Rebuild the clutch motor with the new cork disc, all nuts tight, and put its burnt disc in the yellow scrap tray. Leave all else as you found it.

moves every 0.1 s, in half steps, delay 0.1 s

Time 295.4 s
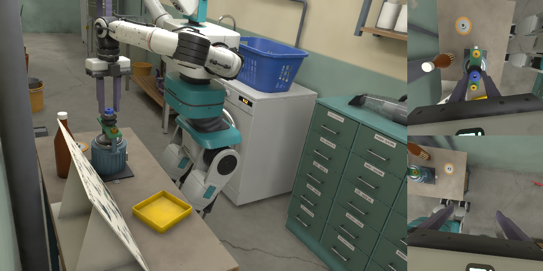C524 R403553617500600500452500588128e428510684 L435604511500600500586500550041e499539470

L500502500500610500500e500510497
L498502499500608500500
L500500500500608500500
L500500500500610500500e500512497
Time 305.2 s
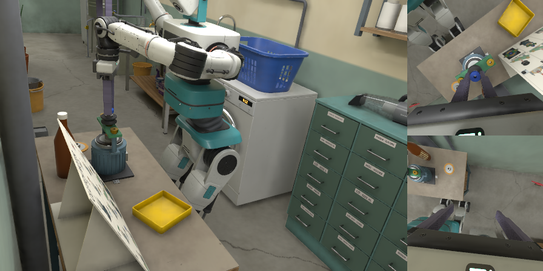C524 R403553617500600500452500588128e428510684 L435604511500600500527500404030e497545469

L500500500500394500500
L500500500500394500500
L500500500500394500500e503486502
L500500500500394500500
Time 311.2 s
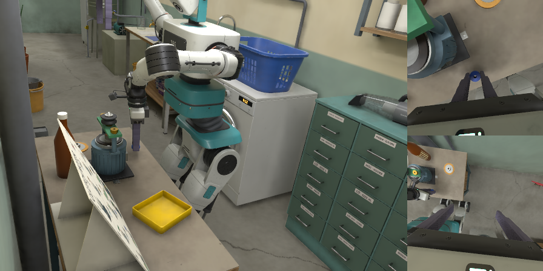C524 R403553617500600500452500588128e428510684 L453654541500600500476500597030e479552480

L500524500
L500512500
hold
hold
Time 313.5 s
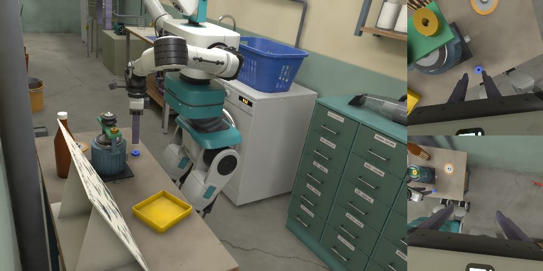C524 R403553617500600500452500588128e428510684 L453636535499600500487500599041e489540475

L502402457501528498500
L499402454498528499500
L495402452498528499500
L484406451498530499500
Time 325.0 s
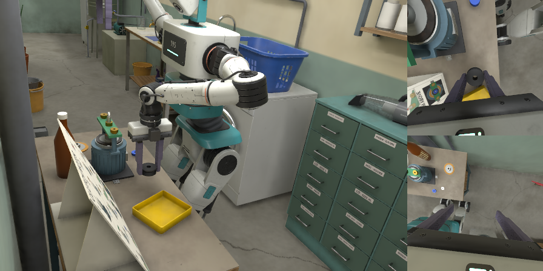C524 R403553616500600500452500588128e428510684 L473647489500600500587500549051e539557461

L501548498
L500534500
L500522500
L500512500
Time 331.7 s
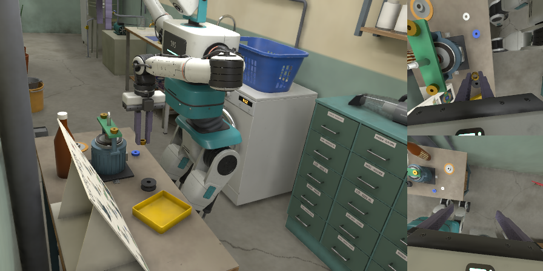C524 R403553617500600500452500588128e428510684 L466631508500600500587500549022e523549461

L538586495e521534495
L524578498
L510564500
L502552501
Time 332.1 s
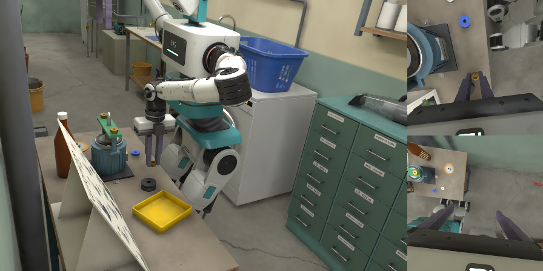C524 R404553617500600500452500588128e428510684 L475652507500600500587500549022e527559460

L500536500
L500524500
hold
L500502500
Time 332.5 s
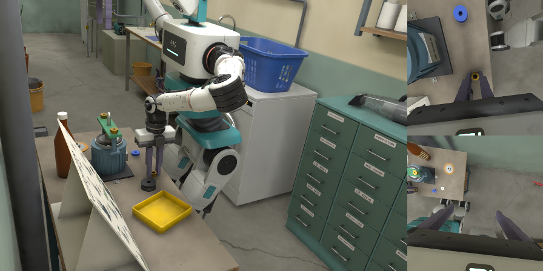C524 R404553617500600500452500588128e428510684 L475659507500600500587500549022e525561461

hold
hold
L500500500
hold
hold
hold
L500500500500500500516
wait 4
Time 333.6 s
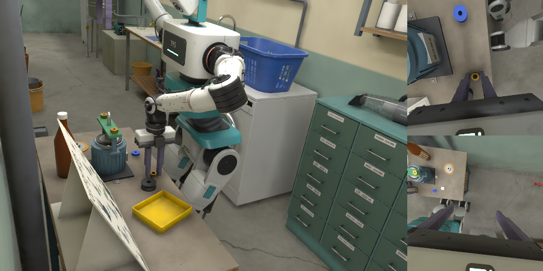C524 R403553617500600500452500588128e428510684 L475659507500600500587500549038e525561461

hold
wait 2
L498484499
L498464499500500500503
L498444499500506500500
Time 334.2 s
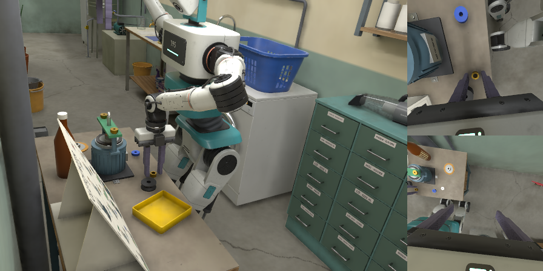C524 R403553617500600500452500588128e428510684 L474655507500600500587500549038e526560460

L494428498500514500500
L488420496500524500500
L486418495500532500500
L482418494501538498500e503462502
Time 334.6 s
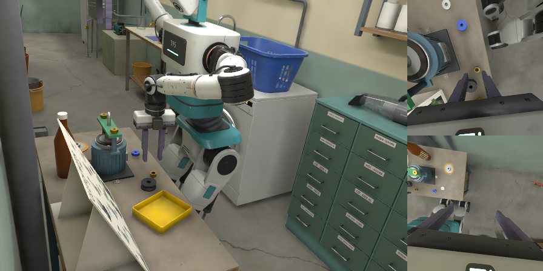C524 R403553617500600500452500588128e428510684 L472638506499600500594501533041e530554461

L478422494501538498500
L474426491500538500500
L470430490500538500500
L464436489500538500500
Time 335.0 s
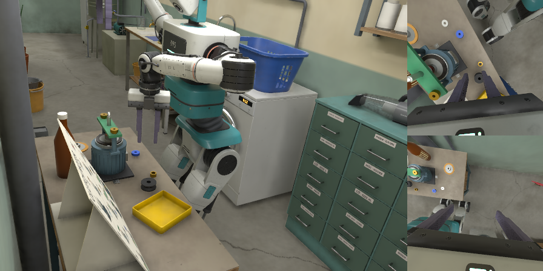C524 R403553617500600500452500588128e428510684 L467621505500600500600500504041e528547462

L458442487500538500500
L453448486498538499500
L447454484500538500500e461474509
L440460481500538500500e457476511
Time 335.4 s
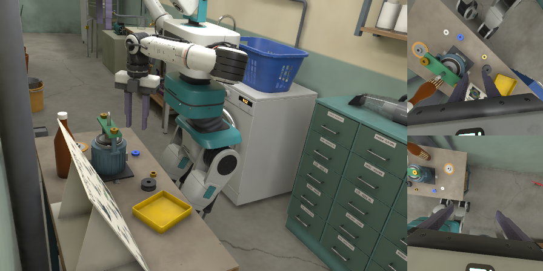C524 R403553617500600500452500588128e428510684 L458610502500600500598500479041e523543463

L436470478499538502500e455484511
L441498482499532502500
L453526486500524500500
L473536490
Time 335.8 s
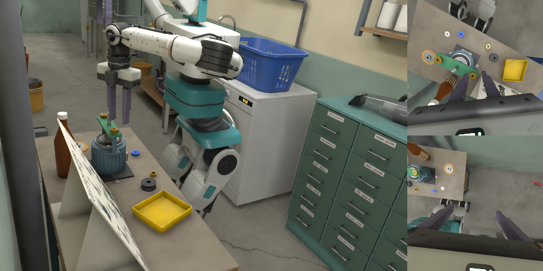C524 R403553617500600500452500588128e428510684 L445607498501600500589500454041e514540465

L491534496499504502500
L500530500
L502524501
L500514500
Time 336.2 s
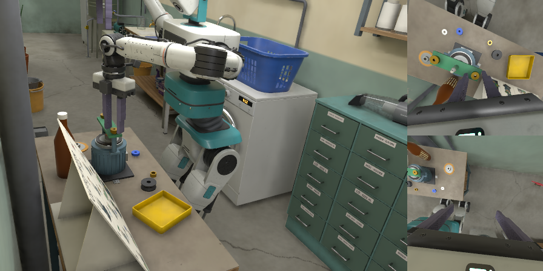C524 R403553617500600500452500588128e428510684 L443615497500600500587500451041e510544465

hold
hold
L500500500500500500460
hold
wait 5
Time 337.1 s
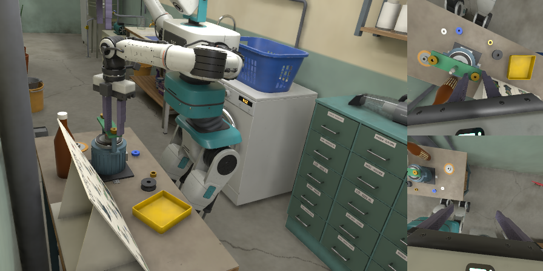C524 R403553617500600500452500588128e428510684 L443615497500600500587500451041e510544465

hold
hold
hold
L500500500500472500500
L500500500500442500500e502492501
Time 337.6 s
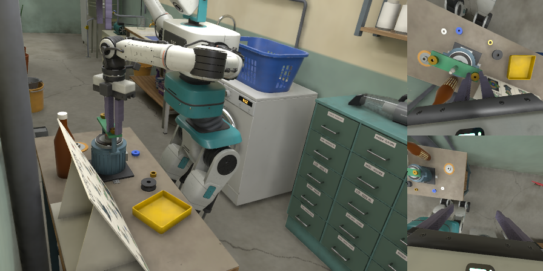C524 R403553617500600500452500588128e428510684 L443615497500600500588500453024e510544465

L500500500500418500500
L500500500500404500500
L500500500500396500500e504490501
L500500500500394500500
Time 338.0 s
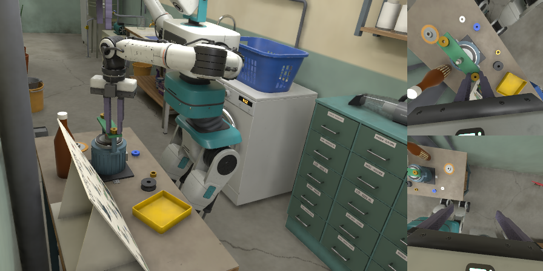C524 R403553617500600500452500588128e428510684 L443615497500600500599500516024e510542465

L500500500500394500500
L500500500500396500500e500488503
L500500500500396500500
L500500500500394500500
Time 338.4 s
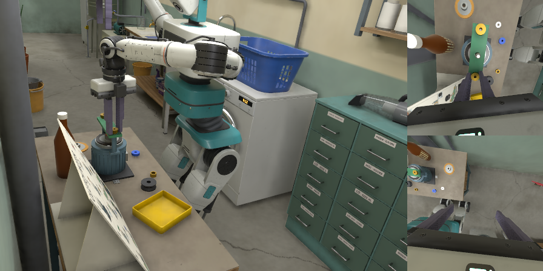C524 R403553617500600500452500588128e428510684 L443615497500600500565500576024e511540465

L500500500500394500500e499488504
L500498500498394499500
L500498500498394499500
L500498500500396500500e499488504
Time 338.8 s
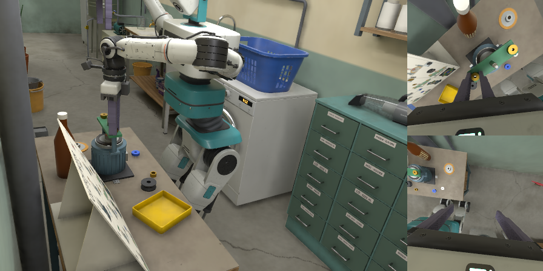C524 R403553617500600500452500588128e428510684 L443615497500600500480500598024e511538466

L500498500500396500500
L500498500498394499500
L500498500498394499500e499486504
L500498500500396500500
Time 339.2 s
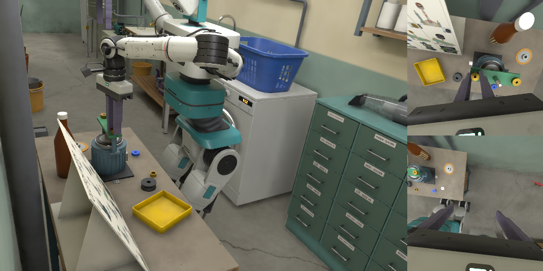C524 R403553616500600500452500588128e428510684 L443615497500600500416499553024e511535467

L500498500500396500500e498484506
L500498500501394498500
L500498500501394498500
L500498500500400500510e497484508
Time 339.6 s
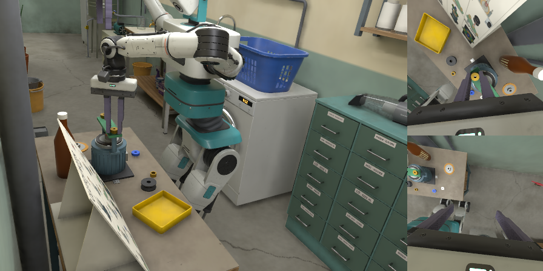C524 R403553617500600500452500588128e428510684 L443615497499600500403500477024e511533468

L500498500501428498509
L500498500501458498500
L500498500500482500500
hold
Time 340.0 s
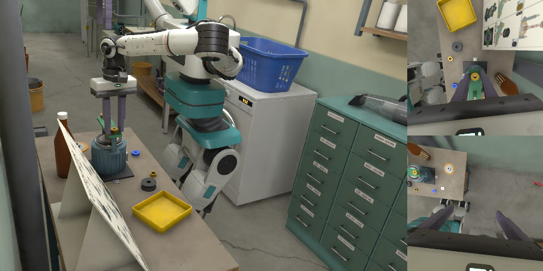C524 R403553617500600500452500588128e428510684 L443615497500600500424500435034e511531468

hold
hold
hold
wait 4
L500500500500544500500
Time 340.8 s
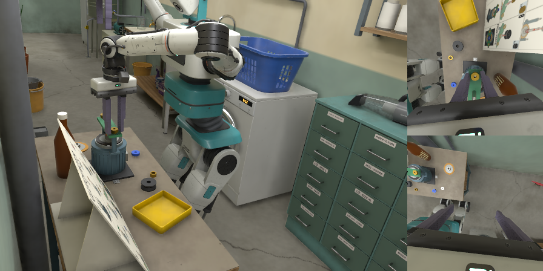C524 R403553617500600500452500588128e428510684 L443615497500600500424500435033e511531468

L500500500500590500500e500510497
L500502500500608500500
L500500500500610500500
L502500501500610500500e498512496
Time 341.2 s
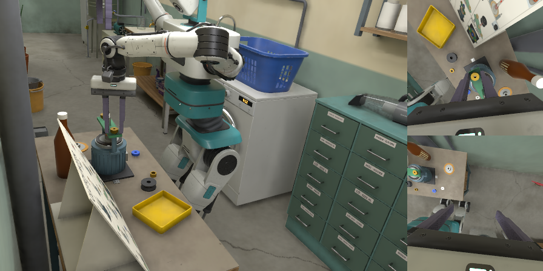C524 R403553617500600500452500588128e428510684 L443615497500600500400500504033e511534467

L500500500500608500500
L500500500500608500500
L500500500500610500500e500510497
L500500500500610500500
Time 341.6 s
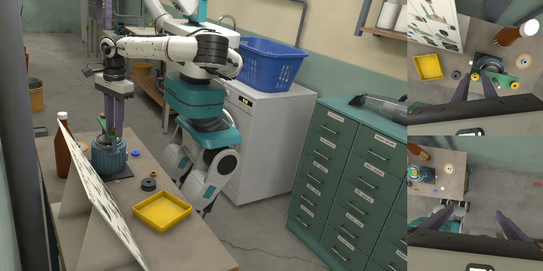C524 R403553617500600500452500588128e428510684 L443615497500600500428500570033e511536466

L500500500500610500500
L500500500500610500500e500508497
L500500500500610500500
L500500500500608500500
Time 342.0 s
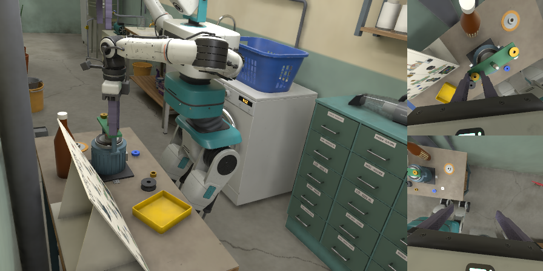C524 R403553616500600500452500588128e428510684 L443615497500600500504500600033e511539466

L500502500500608500500e502508497
L500500500500610500500
L500500500500610500500
L500500500500610500500e498506499
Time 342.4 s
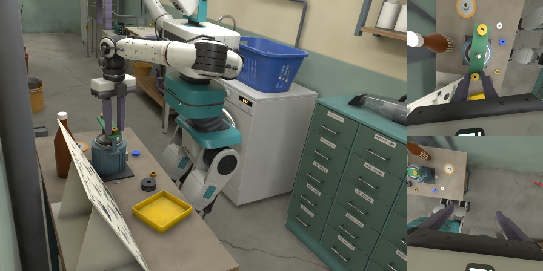C524 R403553617500600500452500588128e428510684 L443615497500600500577500564033e511541465

L500500500499610502500
L500500500500608500500
L500500500500608500500e501506498
L500500500502610501500
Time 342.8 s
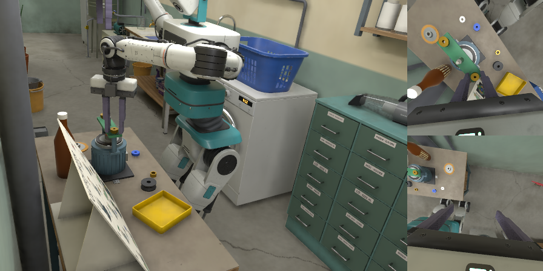C524 R403553617500600500452500588128e428510684 L443615497500600500597500477033e510543465

L500500500500610500500
L500500500500610500500e498506499
L500500500500610500500
L500500500500608500500
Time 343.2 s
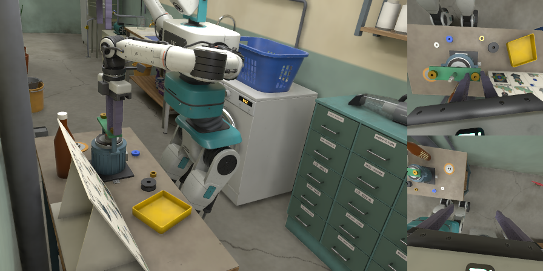C524 R403553617500600500452500588128e428510684 L443615497500600500548500412033e510545464

L500500500500604500467e501506498
L500500500500576500500
L500500500500542500500
L500500500502518501500
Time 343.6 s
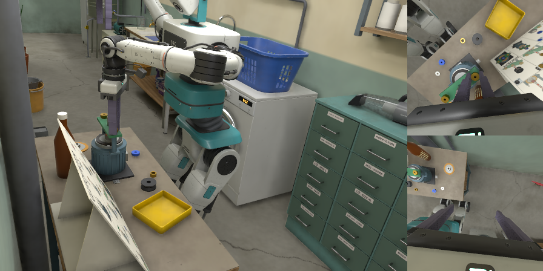C524 R403553617500600500452500588128e428510684 L443615497500600500492500400024e510546464

hold
hold
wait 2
L500500500500454500500e499494502
L500500500500410500500
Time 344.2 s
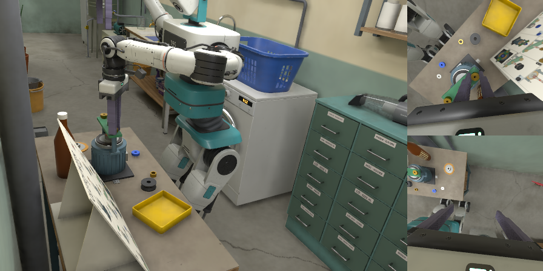C524 R403553617500600500452500588128e428510684 L443615497500600500490500401024e511546464

L500500500500394500500e502490501
L500500500500392500500
L500500500500390500500
L500500500500390500500e500490503
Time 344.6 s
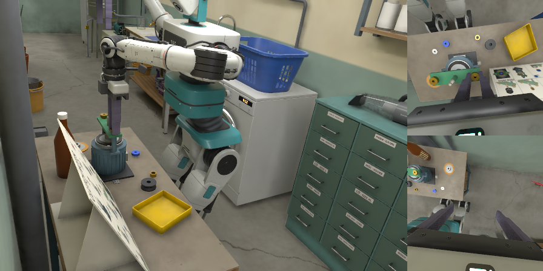C524 R403553617500600500452500588128e428510684 L443615497500600500568500427024e510544464

L500500500500390500500
L500500500500390500500
L500500500500390500500e502490501
L500500500500392500500
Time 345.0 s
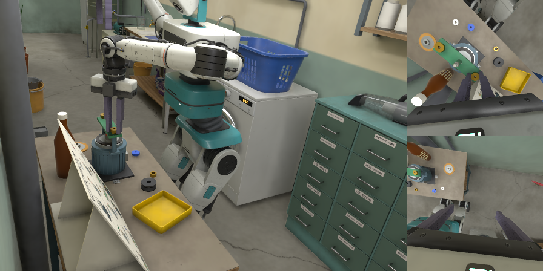C524 R403553617500600500452500588128e428510684 L443615497500600500600500502024e511542465

L500500500500392500500
L500500500500390500500e500488503
L500500500500390500500
L500500500500390500500
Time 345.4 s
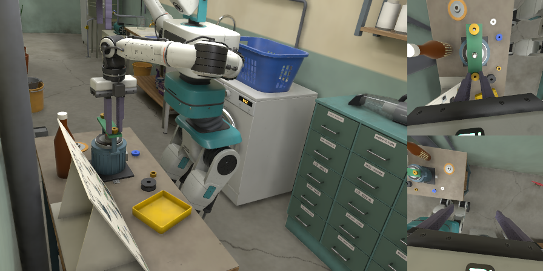C524 R403553617500600500452500588128e428510684 L443615497500600500566500575024e511540465

L500500500500390500500e499488504
L502500501500390500500
L502500501500390500500
L502500501500392500500e499488504
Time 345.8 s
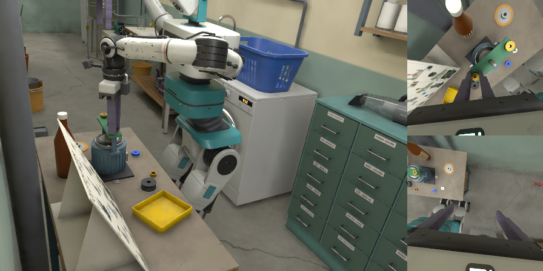C524 R403553617500600500452500588128e428510684 L443615497500600500498500600024e511539466

L502500501500392500500
L502500501500390500500
L502500501500390500500e498484506
L502500501500392500500
